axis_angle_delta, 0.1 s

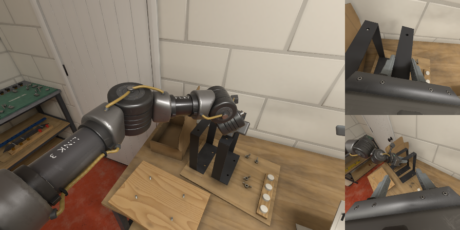R 485 -322 484, 66 56 -50, 64 -77 0, 70. L 702 -141 265, 69 -29 -66, -39 -92 -1, 40. Base. Camera 140 15 723, 78 14 -61, 18 -98 0

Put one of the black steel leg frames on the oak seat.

right position: -0.3 0.1 0.1; rotation: -0.24 -0.97 0.00 0.2
left position: -1.5 0.4 4.5; rotation: -0.69 -0.72 -0.07 1.5; gripper: 0.0
base: 0.0 0.0 0.0
